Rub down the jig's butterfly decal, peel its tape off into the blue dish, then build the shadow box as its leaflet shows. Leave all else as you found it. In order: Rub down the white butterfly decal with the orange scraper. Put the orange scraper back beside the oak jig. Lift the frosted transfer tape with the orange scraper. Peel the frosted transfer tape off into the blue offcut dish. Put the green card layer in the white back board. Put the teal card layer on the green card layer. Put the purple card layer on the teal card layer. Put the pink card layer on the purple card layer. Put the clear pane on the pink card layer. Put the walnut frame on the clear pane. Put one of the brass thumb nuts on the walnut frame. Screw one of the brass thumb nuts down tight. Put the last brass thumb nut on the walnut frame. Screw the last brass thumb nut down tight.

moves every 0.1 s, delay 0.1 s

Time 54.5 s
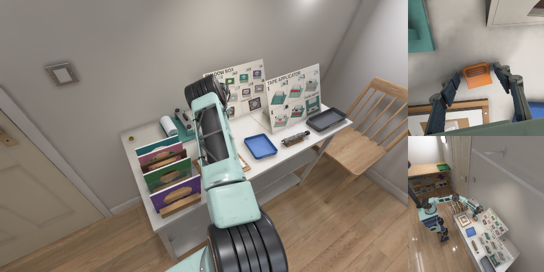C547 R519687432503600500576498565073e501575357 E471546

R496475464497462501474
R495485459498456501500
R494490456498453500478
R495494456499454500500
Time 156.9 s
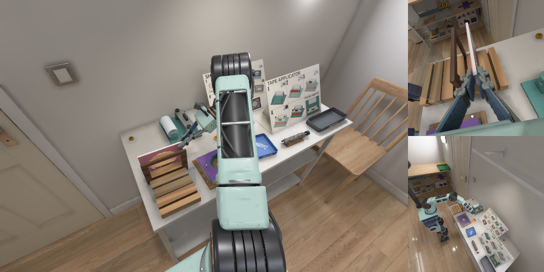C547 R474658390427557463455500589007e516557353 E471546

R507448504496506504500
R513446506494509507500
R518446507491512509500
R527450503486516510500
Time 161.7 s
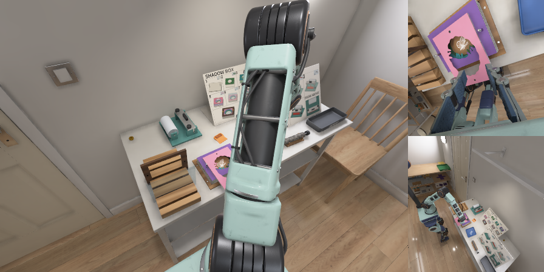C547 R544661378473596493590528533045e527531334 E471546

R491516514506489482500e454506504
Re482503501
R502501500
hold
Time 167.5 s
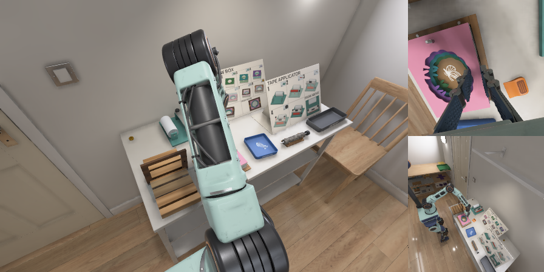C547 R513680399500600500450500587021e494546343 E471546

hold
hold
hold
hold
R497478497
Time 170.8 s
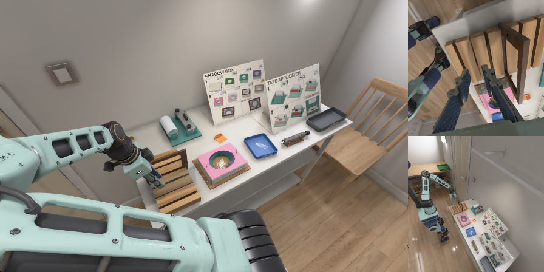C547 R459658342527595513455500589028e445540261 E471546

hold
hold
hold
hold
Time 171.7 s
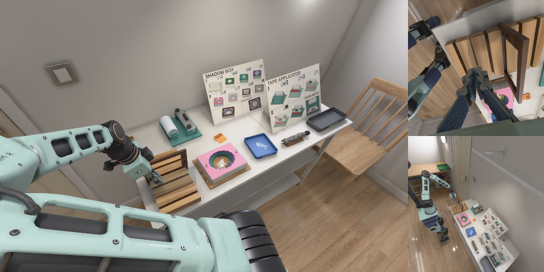C547 R459655342527595513455500589002e447539261 E471546

R517458506492515507500e520476519
R526465510488522511500e522475539
R534473513485528515500e524477553
R539482515485530517500e525484560
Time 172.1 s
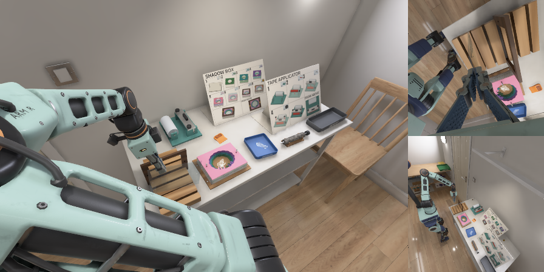C547 R465639344517599498474507596002e456529269 E471546

R541487516487530517500e526491560
R542492517488530517500e527496562
R541497517490528517500e528502561
R543499518491529517500e532508562
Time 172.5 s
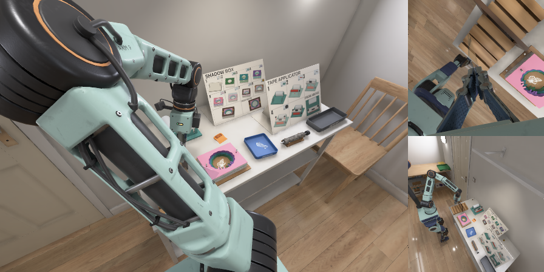C547 R482633351484596476514527595002e467524296 E471546

R544500518491529517500e537513561
R545501517492529517500e543518559
R547502517492530518500e550523558
R546504516492530519500e555526552
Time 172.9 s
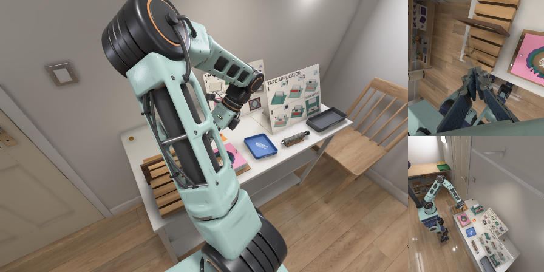C547 R501633359448582478543548576002e484529323 E471546

R545507516492530519500
R543510516493529520500e570525533
R541513514493529520500e580520520
R538517512493529520500e581518508
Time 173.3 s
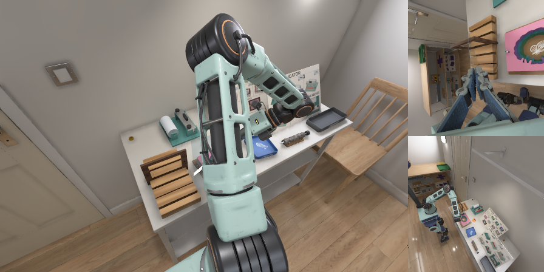C547 R520636366420560499553571546002e511541343 E471546

R534521511494529520500e581522500
R530527510495529522500e580528494
R525532508496528522500e576534488
R518538507496526522500e572542483
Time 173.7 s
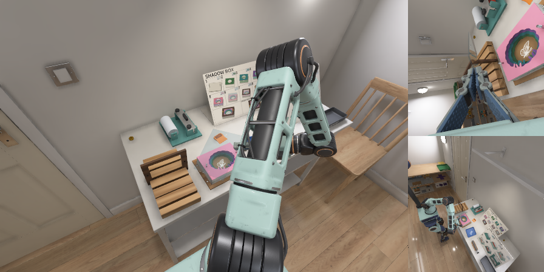C547 R535645372411532532539590518002e546552344 E471546

R511544506496526522500e568551479
R504549506497523520500e555562481
R498553504497520518500e544567480
R496538503497513512500e528548483
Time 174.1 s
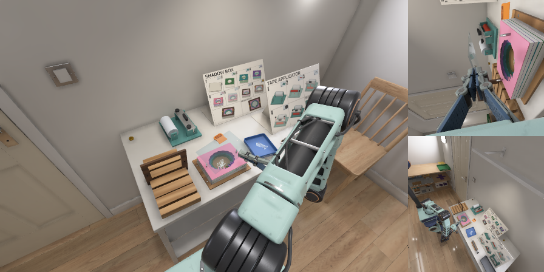C547 R540663375423505563510599504002e575575337 E471546

R497515500e510518492
R498502499e499500501
hold
R500501500500500501500
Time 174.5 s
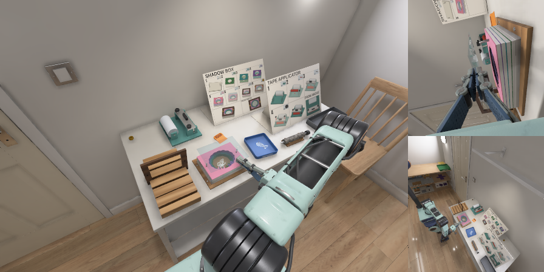C547 R540673376431499572500600501002e583586332 E471546

hold
hold
R500504501500498501500
R501510501500496502500
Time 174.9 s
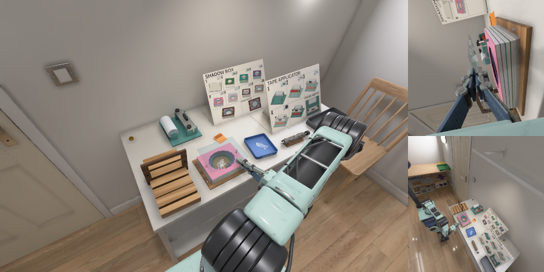C547 R540673376431499572499600501002e583587332 E471546

R502509501
R501503500
hold
hold
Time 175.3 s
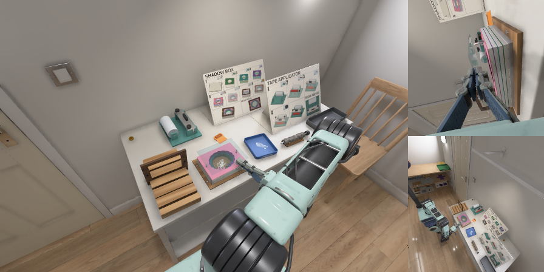C547 R540676376428498569497600501002e583591332 E471546

R501503501500498500500
R502506502500497499500
R501507502500498500500
R500507500
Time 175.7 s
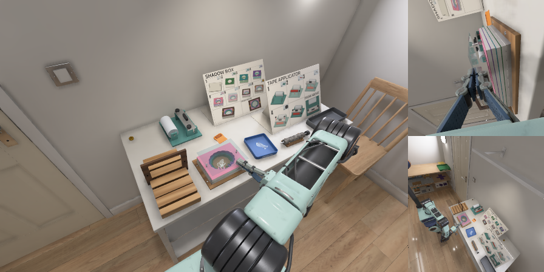C547 R541678377426498568498600500002e582592333 E471546

R500505499500500500500
hold
R500500500
hold
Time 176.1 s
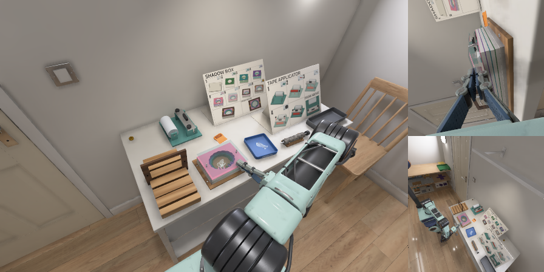C547 R541680377426499568498600500002e582594333 E471546

R500500500499499500500
R500499500497500499500
R500498500495500497500
R500497500494499497500
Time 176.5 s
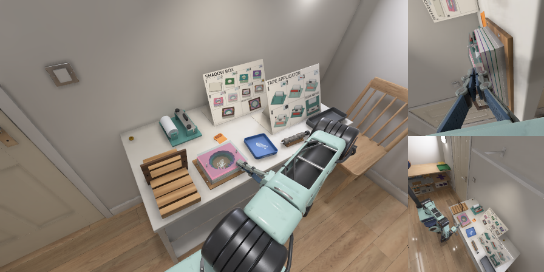C547 R541680377426502567500600497002e582592333 E471546

R500497500494500497510
R500498500497500498508
hold
hold
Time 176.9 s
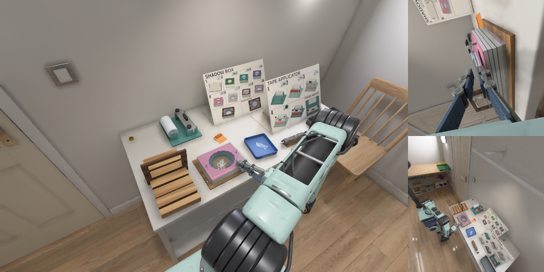C547 R541678377426509567504599490014e580586335 E471546

hold
hold
R503500497
R507500494
R509500492
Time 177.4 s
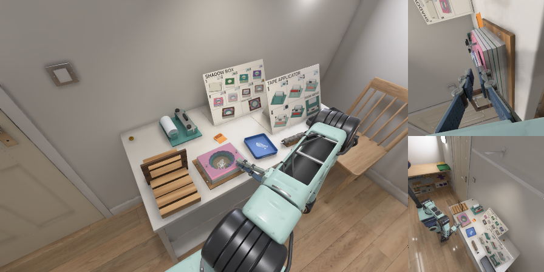C547 R541679376426509567504599491014e580586335 E471546

R509500492
R509500492
R508498491500499500500
R507488489500496498500
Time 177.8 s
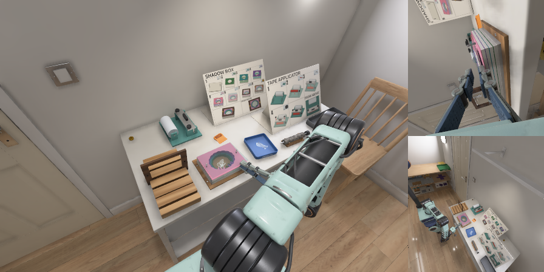C547 R545679373426509567504599491014e582586333 E471546

R503477488501492495503
R488469490503483491500
R472466494504475486504
R462470497504471483500
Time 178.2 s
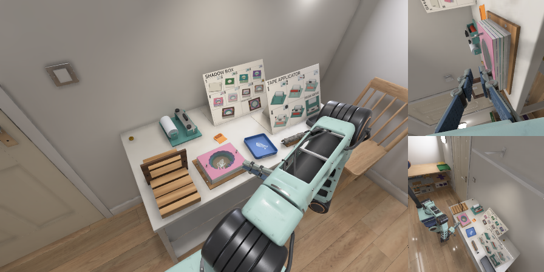C547 R545670368419514556513599494017e579576334 E471546

R459476498505470482500
R458479499506469482500
R459483498506470482503
R458484498507470482500
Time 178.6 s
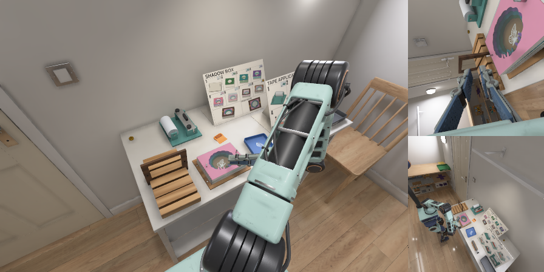C547 R528658367408535519538592513019e558554340 E471546

R457485498507469482500
R456486498508470483500
R455486498509470483503
R455487497510470482500
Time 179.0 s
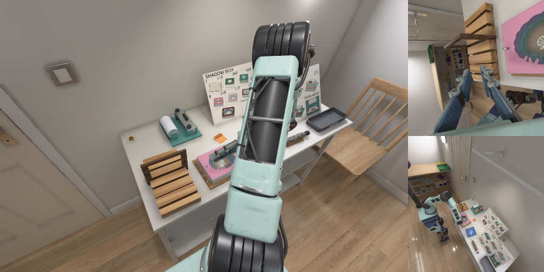C547 R509652365421559484548576543022e533538339 E471546

R455488497511470482500
R455489497512470482500
R455489497513471483503
R453490496513470483500
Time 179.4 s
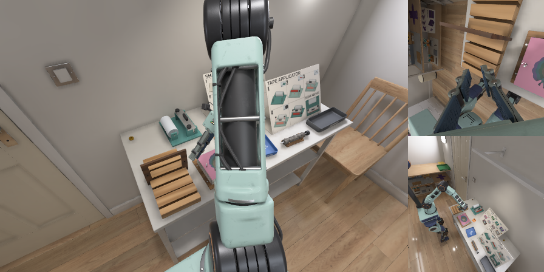C547 R490647364453581466539553575025e510526329 E471546

R456492496513472484500
R463495498512476486500
R468496499511479489500
R472498498510482491500e467500478
